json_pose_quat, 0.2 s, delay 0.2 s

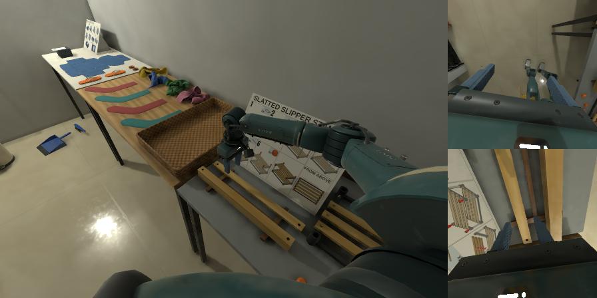R 532 -276 886, 0 0 -100, -33 94 0, 46. L 399 318 1153, 0 0 -100, 0 -100 0, 110. Base. Camera 105 -36 1416, 67 -32 -67, -43 -90 0
{"right": {"position": [0.532, -0.276, 0.886], "rotation": [0.002, 0.168, -0.986, -0.001], "gripper": 0.046}, "left": {"position": [0.399, 0.318, 1.153], "rotation": [0.000, 1.000, 0.001, 0.000], "gripper": 0.110}, "base": [0.000, 0.000, 0.000]}

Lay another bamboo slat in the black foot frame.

{"right": {"position": [0.534, -0.281, 0.855], "rotation": [0.002, 0.172, -0.985, -0.001]}}
